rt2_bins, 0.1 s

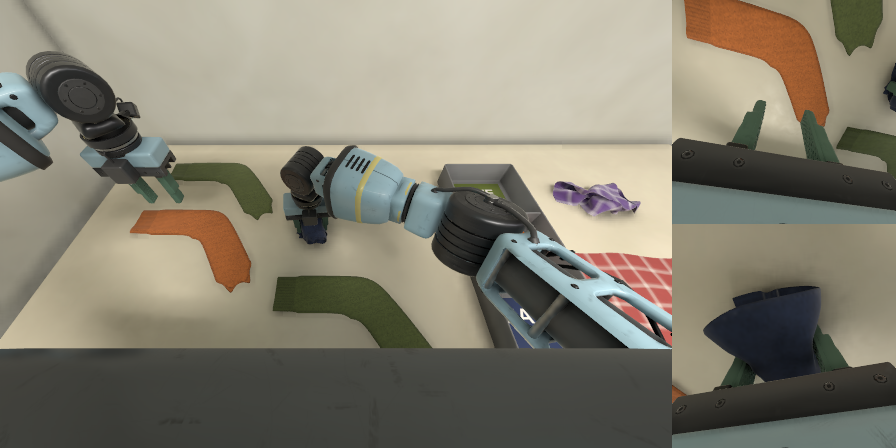R 544 64 817, 8 1 -100, 11 -99 0, 57. L 499 343 984, 1 0 -100, 1 -100 0, 43. Base. Head 0 54. Camera 166 0 1347, 59 0 -81, 0 -100 0

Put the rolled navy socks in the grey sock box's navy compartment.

0 128 128 128 128 128 128 136 128 128 128 128 128 128 155 128 128 128 128 128
